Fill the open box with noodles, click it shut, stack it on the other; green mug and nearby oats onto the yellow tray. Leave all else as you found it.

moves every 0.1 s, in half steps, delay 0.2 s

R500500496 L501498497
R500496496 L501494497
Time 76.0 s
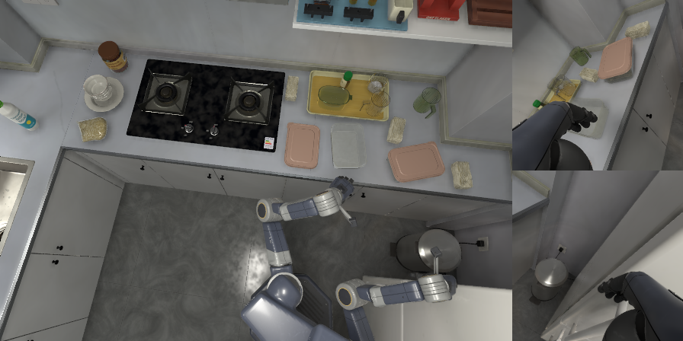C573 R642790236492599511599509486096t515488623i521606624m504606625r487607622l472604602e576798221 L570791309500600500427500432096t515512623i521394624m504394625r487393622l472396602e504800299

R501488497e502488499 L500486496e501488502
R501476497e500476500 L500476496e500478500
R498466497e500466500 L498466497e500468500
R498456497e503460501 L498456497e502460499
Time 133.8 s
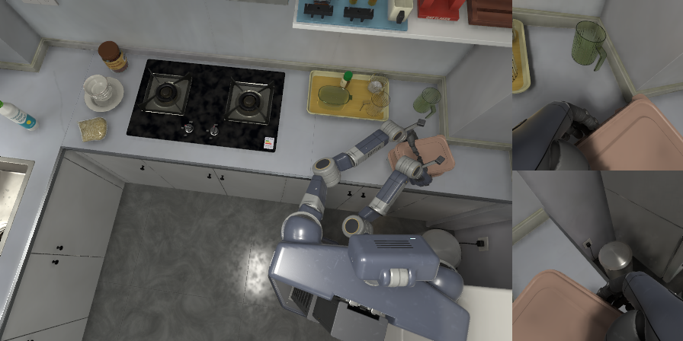C573 R671821345541564564547545424086t515492624i520590628m503597626r487600622l472599605e588807279 L666821372563560450473456414076t516503624i521417627m504406626r487403622l472404607e560787332

R502460482i501512496e492482514 L494462514i501489499
R500440492i501510497e492466528 L496440502t499499500i501491499e498468512
R500424496 L496422498
R502428500498496498500 L492424498i500498499
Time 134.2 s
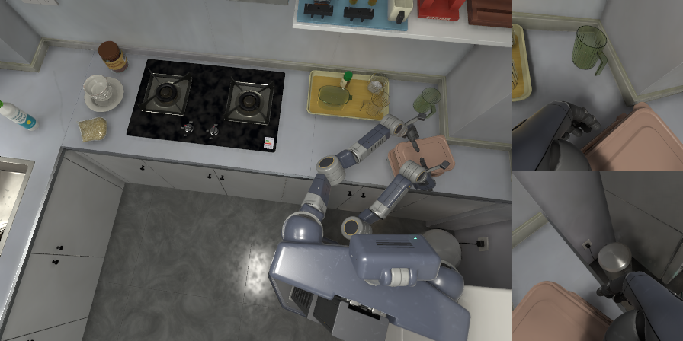C573 R672814341541564565547546425096t515487623i521601626m504607625r487607622l472604602e587804280 L665814376562560449473455415084t515504624i521406626m504403625r487402622l473404607e561782334

R508448504494488496500 L486442494502500500500
R514468506492480492500 L468460494508496500500
R518484510490474490500 L444476495514492500500
R520492512488468488500 L420486493518490500500e410538519
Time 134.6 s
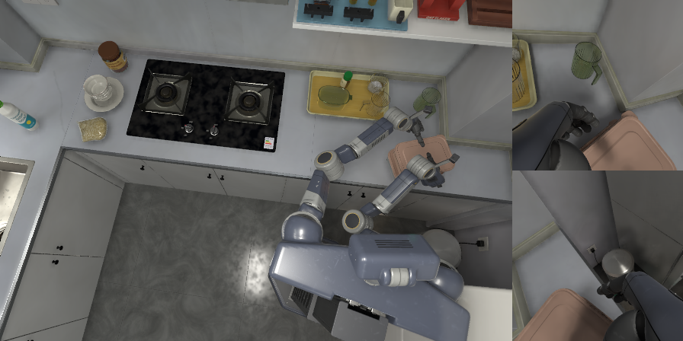C573 R673802342537566565555541427096t515487623i521602625m504607625r487607622l472604602e588799285 L662801376563561452474458413085t515503624i521404625m504403625r488402622l473404607e557779337

R522496512486466486500 L400488491524490500500e396542514
R522498512488468486500 L392488488526488500500e394542504
R522498514488468488500 L392488486526488500500e400540493
R522498514486466488500 L394488488526488500500e406538483
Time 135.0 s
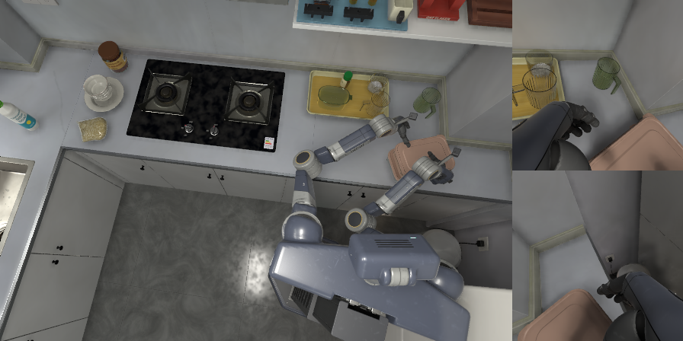C573 R678801345527570566575528440096t515487623i521602625m504607625r487607622l472604602e591801286 L641799375567568469483474405085t515503624i521404625m504403625r488402622l473404607e534788340

R524500512486466488500 L394490490526488502500e412538475
R524500512488468488500 L392490490526488502500e414536469
R522498514488468488500 L392490490526488502500e415538461
R522496514488468486500 L394490490526488502500e421538451
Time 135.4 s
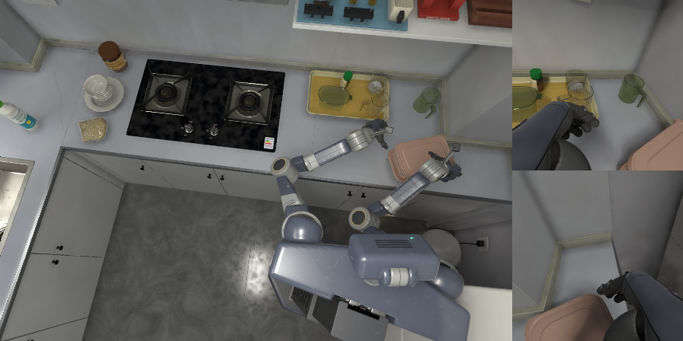C573 R682802349517575564590516459096t515487623i521602625m504607625r487607622l472604602e596803288 L618796374569572490493494400085t515503624i521404625m504403625r488402622l473404607e514797335

R522498514488468486500 L394490490526488502500e425538441
R524500512486466488500 L394490490526488502500e427540431
R524498514486466488500 L394492490526488500500e433542419
R520498512488472488500 L396492492526488502500e443542411
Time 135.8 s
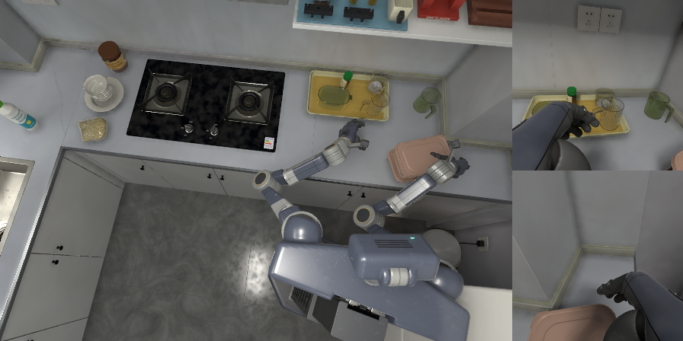C573 R687802352508580559598503482096t515487623i521602625m504607625r487607622l472604602e601803290 L594794373568572512503514401085t515503624i521404625m504403625r488402622l473404607e497806322

R514498508492478492500 L402492491524488502500e455540407
R510498504496486496500 L418492491520490502500e467532414
R506498500498494498500 L442494493516494500500e479522434
L466496496510496500500
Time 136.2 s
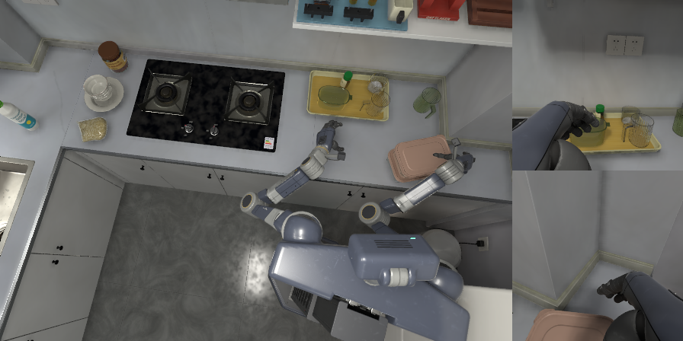C573 R690801354503584555600496499096t515487623i521602625m504607625r487607622l472604602e606803292 L572793372566568530511531406085t515503624i521404625m504403625r488402622l473404607e486814301

hold
hold
L502500498
hold
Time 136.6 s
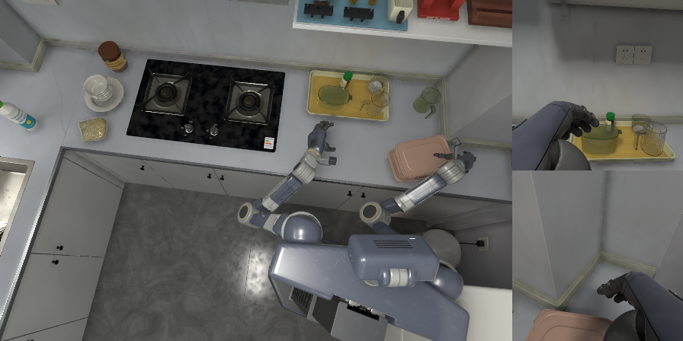C573 R690801354503584554600496500096t515487623i521602625m504607625r487607622l472604602e606803292 L568792372566567535513535407085t515503624i521404625m504403625r488402622l473404607e485816296

hold
hold
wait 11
B506500505
B517500514
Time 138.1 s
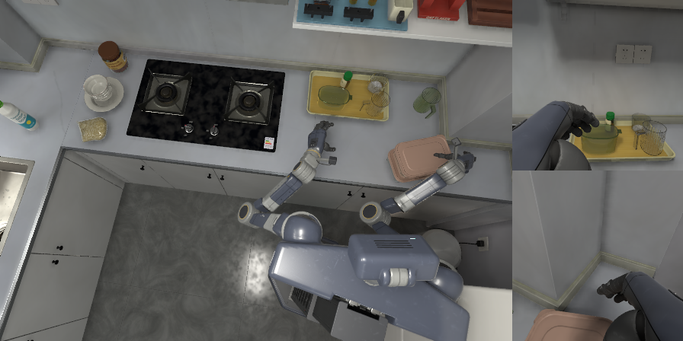C573 R690801354503584554600496500096t515487623i521602625m504607625r487607622l472604602e606803292 L568792372566567535513535407085t515503624i521404625m504403625r488402622l473404607e485816296

B529500524
B539501532
B546501537
B550501540
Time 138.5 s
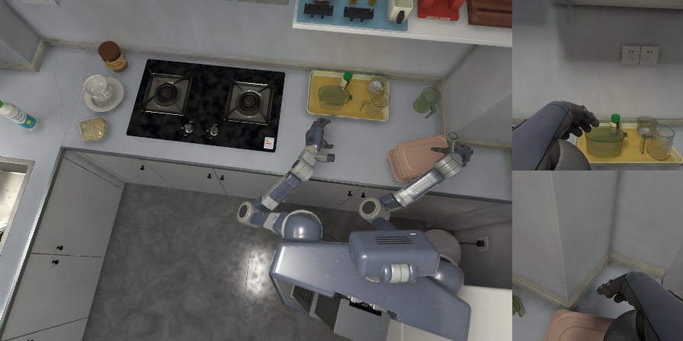C573 R686801372500584555600496506096t515487623i521602625m504607625r487607622l472604602e606803305 L563792382563567539519535408085t515503624i521404625m504403625r488402622l473404607e485816301

B550501541
B547501539
B541501534
B533501527
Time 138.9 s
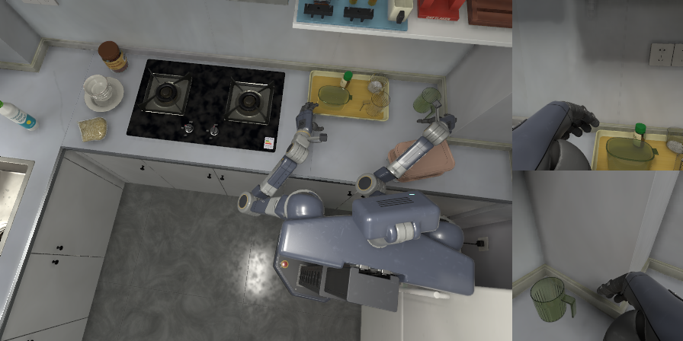C573 R675802408493584554598496519096t515487623i521602625m504607625r487607622l472604602e603803330 L551792402558567546530535411085t515503624i521404625m504403625r488402622l473404607e484816311

B523500519
B511500509
hold
hold
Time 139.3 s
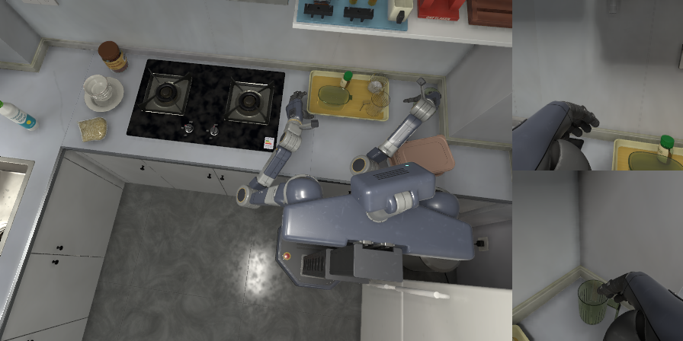C573 R667802424490584553597496524096t515487623i521602625m504607625r487607622l472604602e601803342 L544793411555567550536535413085t515503624i521404625m504403625r488402622l473404607e483816315

hold
hold
R503504505500500500500
hold
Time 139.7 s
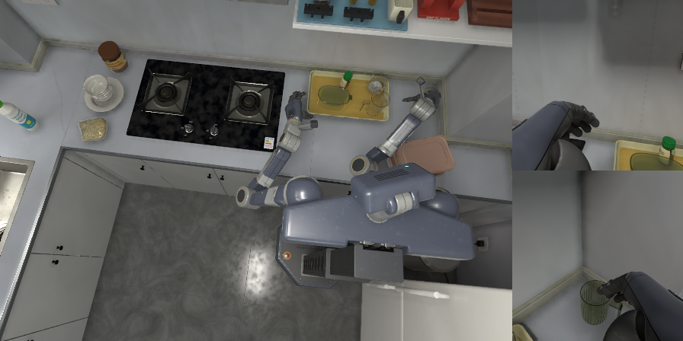C573 R667801422490584554597496524096t515487623i521602625m504607625r487607622l472604602e601803342 L544792409555567550536535413085t515503624i521404625m504403625r488402622l473404607e483816315

R501498496
hold
hold
hold
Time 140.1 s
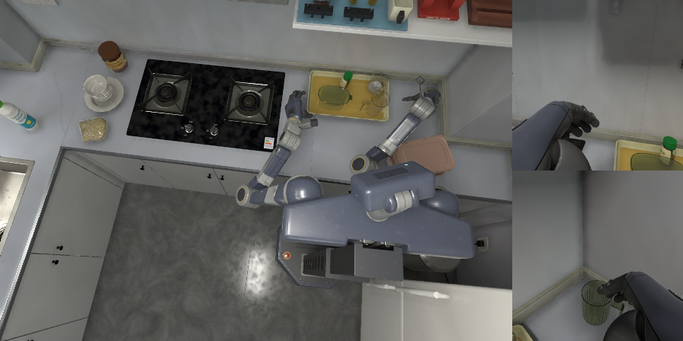C573 R667801423490584554597496524096t515487623i521602625m504607625r487607622l472604602e601803342 L544792410555567550535535413085t515503624i521404625m504403625r488402622l473404607e483816316

hold
hold
hold
hold
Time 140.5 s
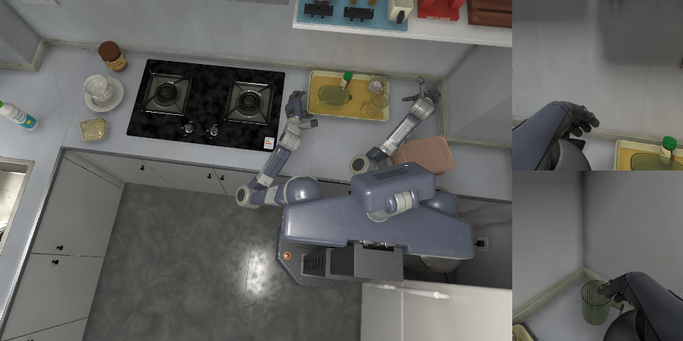C573 R667801423490584554597496524096t515487623i521602625m504607625r487607622l472604602e601803342 L544792410555567550535535413085t515503624i521404625m504403625r488402622l473404607e483816316

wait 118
R519510507
R537522517500502500500
R556534526
R568542533500502500500
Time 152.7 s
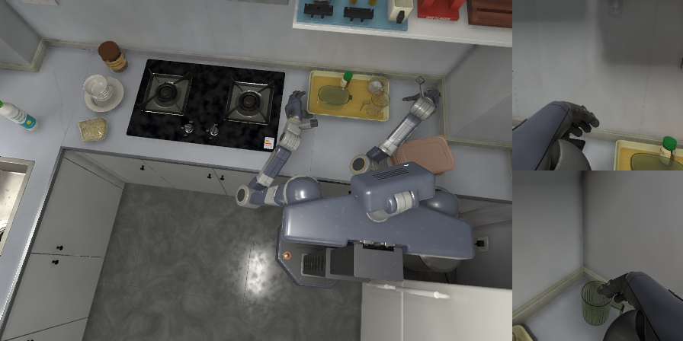C573 R670803424490584554597496524096t515487623i521602625m504607625r487607622l472604602e603803343 L544792410555567550536535413085t515503624i521404625m504403625r488402622l473404607e483816316

R576546535498504500500
R576544535
R570540533500504500500
R563536529
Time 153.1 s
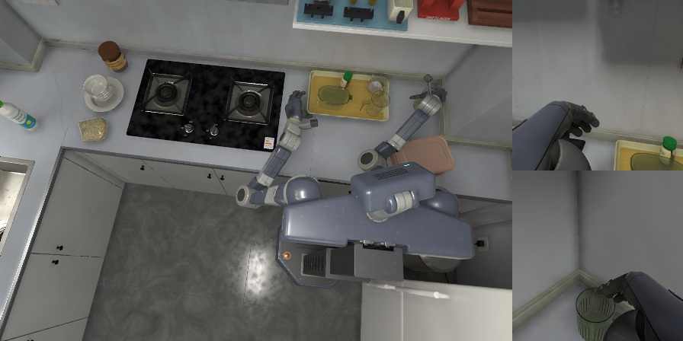C573 R685812432491585553597496522096t515487623i521602625m504607625r487607622l472604602e614802349 L544792410555567550535535413085t515503624i521404625m504403625r488402622l473404607e483816316

R546528521500502498500
R532518514
R515506506
hold
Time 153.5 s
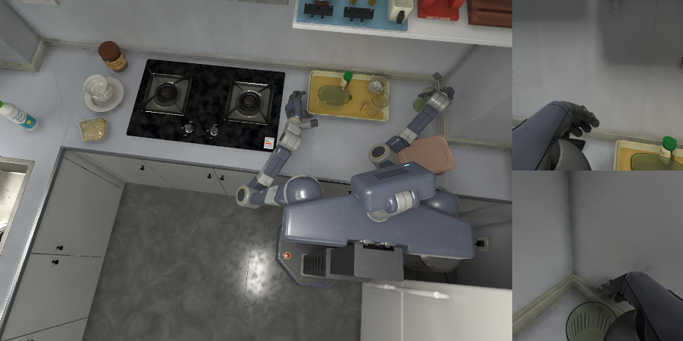C573 R697820438492585552598496521096t515487623i521602625m504607625r487607622l472604602e622801352 L545792410555567550535535413085t515503624i521404625m504403625r488402622l473404607e483816316

hold
hold
hold
hold
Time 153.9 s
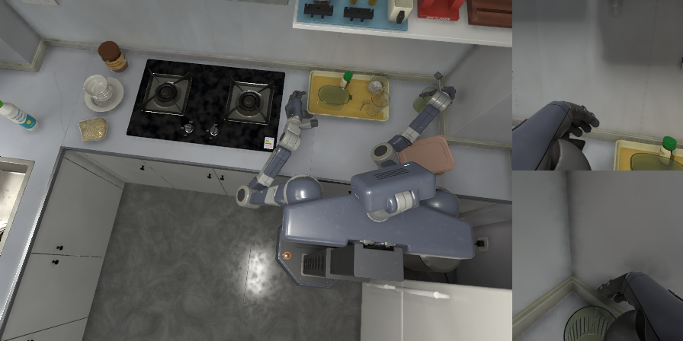C573 R698821439493585553598496520096t515487623i521602625m504607625r487607622l472604602e623801352 L545792410555567550535535413085t515503624i521404625m504403625r488402622l473404607e483816316

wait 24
R504516501500502500500
R507534504500504500500
R507542504
R503540505e503506497
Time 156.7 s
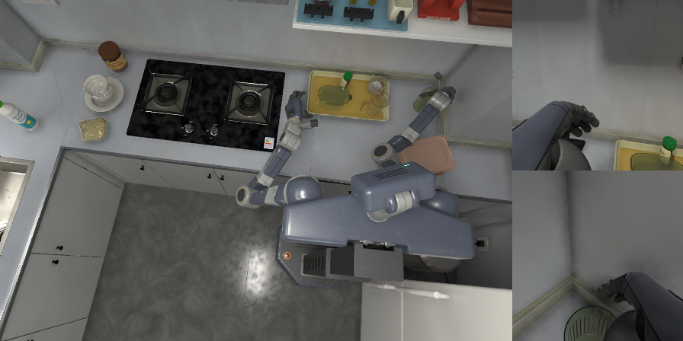C573 R699824439493585553598496519096t515487623i521602625m504607625r487607622l472604602e623802352 L544792410555567550535535413085t515503624i521404625m504403625r488402622l473404607e483816316

R501536504
R499528504
R500516500
Ri500503499
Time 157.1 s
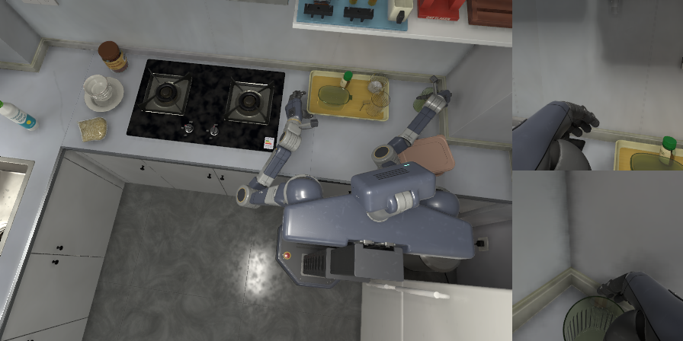C573 R699832441494585553598496519096t515487623i521602625m504607625r487607622l472604602e624803351 L545792410555567550535535413085t515503624i521404625m504403625r488402622l473404607e483816316

Ri500504498
Rt500501500
Ri500502499
hold
Ri500504499
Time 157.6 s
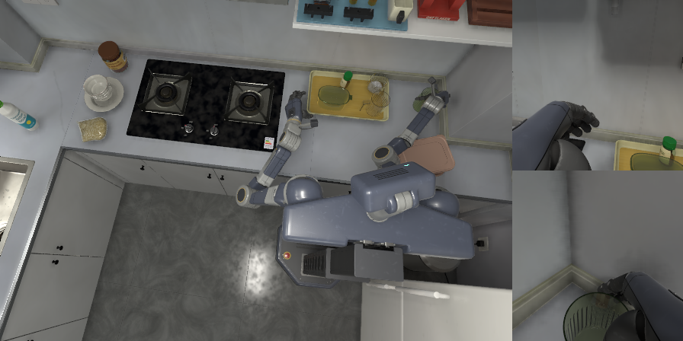C573 R699833441494585553598496519096t515488623i521603625m504607625r487607622l472604602e624803350 L545792410555567550535535413085t515503624i521404625m504403625r488402622l473404607e483816316

hold
Rt500510502i500498500m500495500r500496500l500497502
Rt500516502i500487501m500487500r500488500l500491505
Rt500507501i500485501m500487500
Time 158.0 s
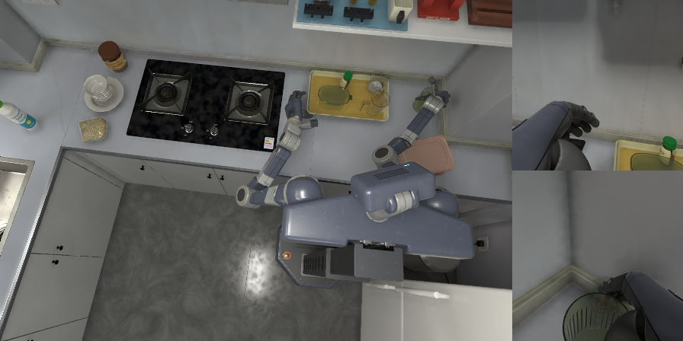C573 R699833441494585553598496519095t515493624i521603625m504603625r487604622l472602603e624804350 L545792410555567550535535413085t515503624i521404625m504403625r488402622l473404607e483816316

Ri500497500m500499500l500495502
Rt500508501i500500501m500503500
Rt501519502i500497502m500500501
R500496498t501522501i499491502m500496500
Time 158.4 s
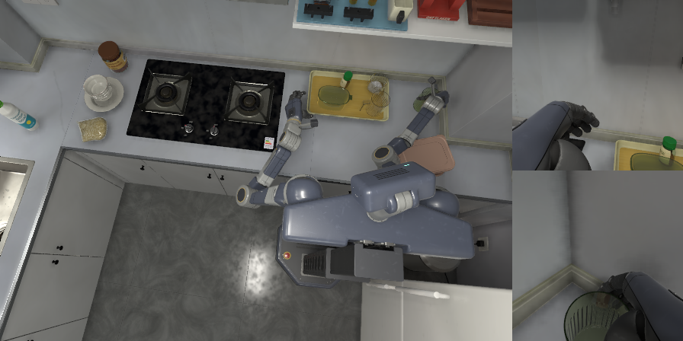C573 R699833441494585553598496519084t515499624i521598625m504598625r487595622l473595607e624804350 L545792410555567550535535413085t515503624i521404625m504403625r488402622l473404607e483816316

R500478498t501517501i499487502
R498456500t501518500i499483502m500493500r500497500l500499501
R485446505502494500500i500484502m500494500
R469450511500486500500i500486502
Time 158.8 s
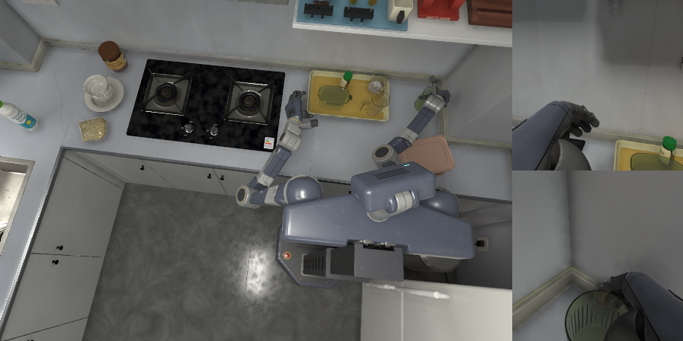C573 R698827441493585553598496519080t515502625i521598625m504597625r487594622l472595607e624802351 L545792410555567550535535413085t515503624i521404625m504403625r488402622l473404607e483816316

R448452520500478500500t501520500
R429454530500470500500
R417454536500466500500
R413452539500464500500e483472512
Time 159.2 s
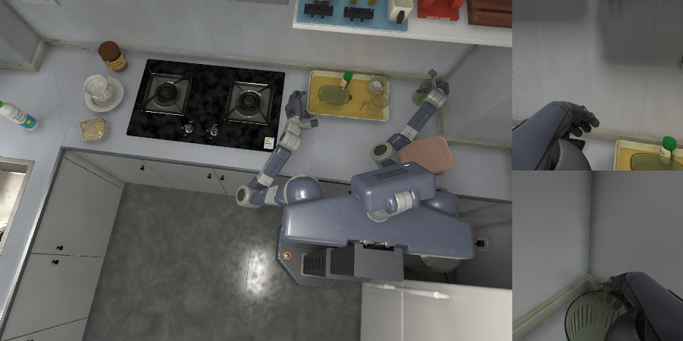C573 R688818446485585551594496534080t515501625i521597625m504596625r487593622l473594607e621799353 L545792410555567550535535413085t515503624i521404625m504403625r488402622l473404607e483816316

R414452535500462500500e484468515
R412452532502462500500e487468513
R411452528502464500500
R409450521500464500500
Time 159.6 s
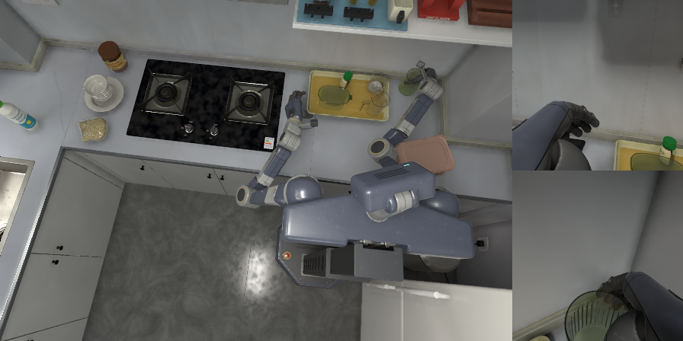C573 R665807455470585544579496562080t515501625i521597625m504596625r487593622l473594607e617793356 L544792410555567550536535413085t515503624i521404625m504403625r488402622l473404607e483816316

R406450513500462502500
R406452504500462502500
R406452498500464500500
R406452496502464500500
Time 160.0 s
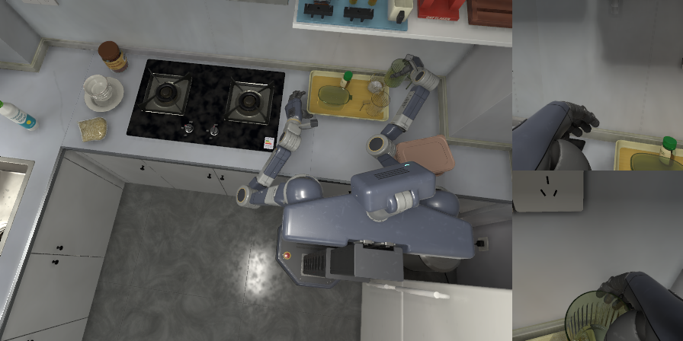C573 R643797457459585533558496581080t515501625i521597625m504596625r487593622l473594607e614787357 L544792410555567550536535413085t515503624i521404625m504403625r488402622l473404607e483816315

R411456495502464500500e482470506
R419466495500466500500e484468506
R433486496500468502500
R448508496500468502500
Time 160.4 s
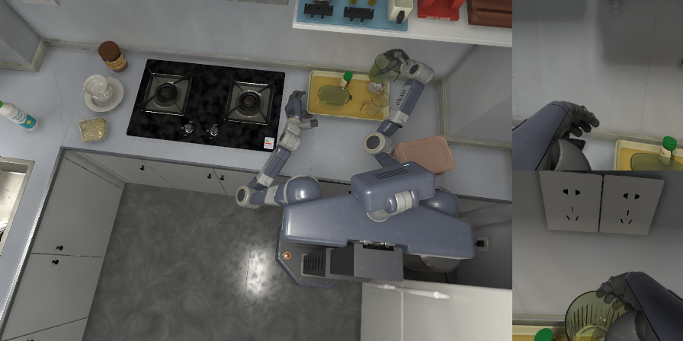C573 R624788457452585522534496594080t515501625i521597625m504596625r487593622l473594607e609781358 L544792410555567550535535413085t515503624i521404625m504403625r488402622l473404607e483816316

R466532498500468500500
R480548499500470500500
R490550498500476502500
R499540498502484500500
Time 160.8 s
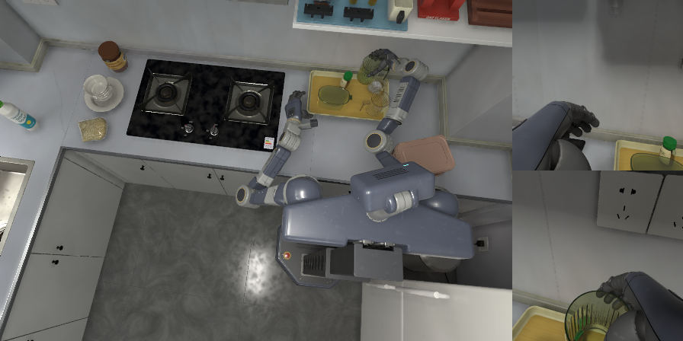C573 R616797456448585509512496599080t515501625i521597625m504596625r487593622l473594607e611781359 L544792410555567550535535413085t515503624i521404625m504403625r488402622l473404607e483816316

R500522498502492500500
hold
R503498497
hold
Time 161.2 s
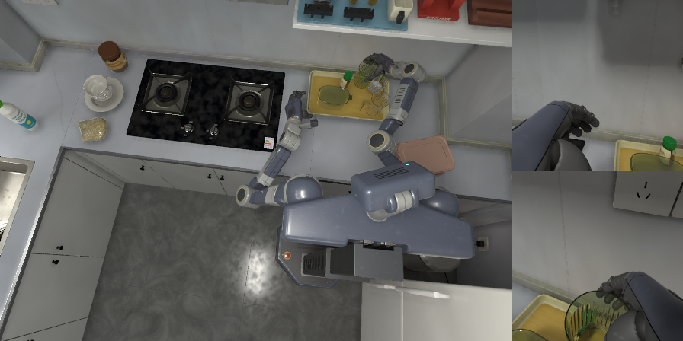C573 R616801456447584507506496600080t515501625i521597625m504596625r487593622l473594607e613783359 L544792410555567550535535413085t515503624i521404625m504403625r488402622l473404607e483816316

R503500497
R504514493500502500500
R504532491502504500500
R502546492
R501550496
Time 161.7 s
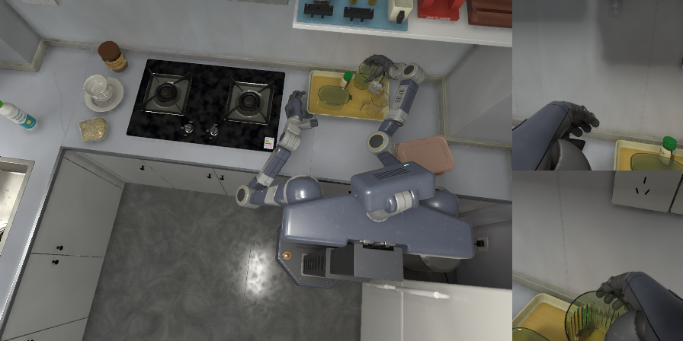C573 R616805456447584508508495600080t515501625i521597625m504596625r487593622l473594607e613786357 L544792410555567550535535413085t515503624i521404625m504403625r488402622l473404607e483816316

R500554498
R501554496
R503552497
R503550497e503512495
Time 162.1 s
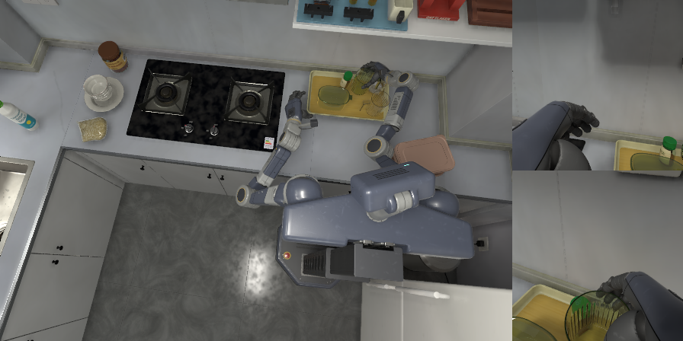C573 R616817455447584509508495600080t515501625i521597625m504596625r487593622l473594607e613791355 L544792410555567550536535413085t515503624i521404625m504403625r488402622l473404607e483816316

R501542496
R500530498
R500526498
R501524496
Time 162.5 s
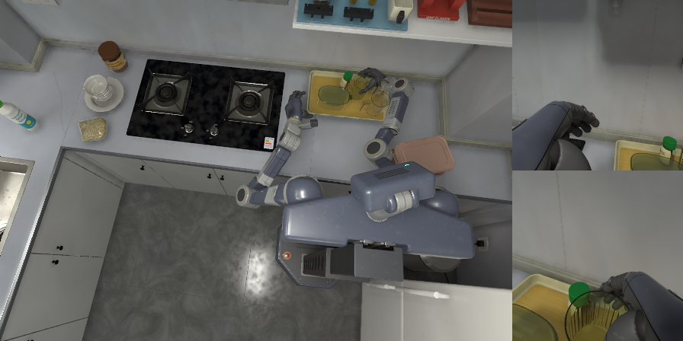C573 R616826455447584509508495600080t515501625i521597625m504596625r487593622l473594607e614794354 L544792410555567550536535413085t515503624i521404625m504403625r488402622l473404607e483816315

R503520497
R502516499
R500510498
hold
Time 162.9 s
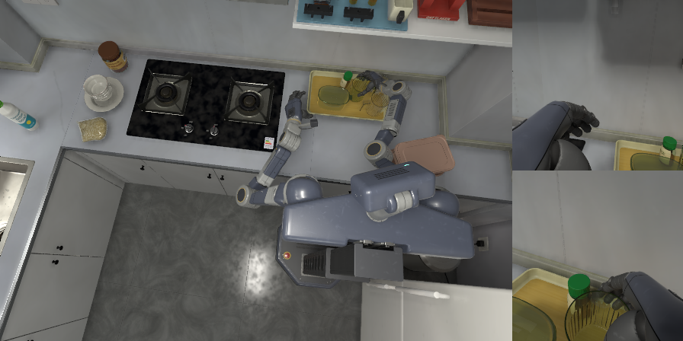C573 R616832455447584509508495600080t515501625i521597625m504596625r487593622l473594607e614796353 L544792410555567550536535413085t515503624i521404625m504403625r488402622l473404607e483816315

hold
Rt500510500i499494501m500498500
Rt500499500i500499500m500499500r500499500
Rt500499500i500501500m500502500r500502500l500501499
Rt500498500i500503500m500503500r500504500l500503499
Rt500498501m500504500r500505500l500504498
